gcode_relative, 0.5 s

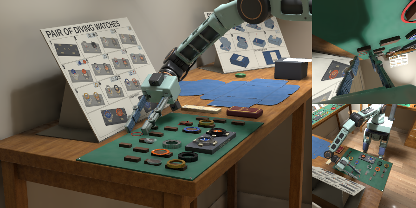R 671 3 22, 8 86 -50, -100 10 0, 39. Base. Camera 89 1231 399, 39 -89 -23, -92 -39 -2

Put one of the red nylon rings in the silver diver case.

G91 G1 X-0.1 Y0.1 Z-1.7 A0.1 B0.0 C0.1 S34.4
